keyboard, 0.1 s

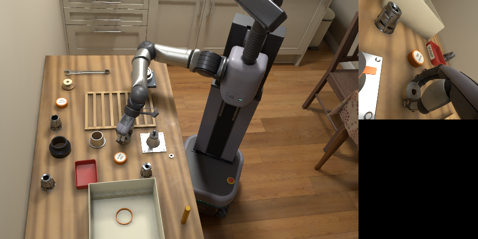R -67 1145 859, 0 100 0, -53 0 -85, 30, tips 13 14 105, 20 57 105, 6 57 105, -8 36 47. Base. Camera 1164, 10 75 65, 99 -13 0

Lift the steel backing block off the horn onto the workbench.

> x15
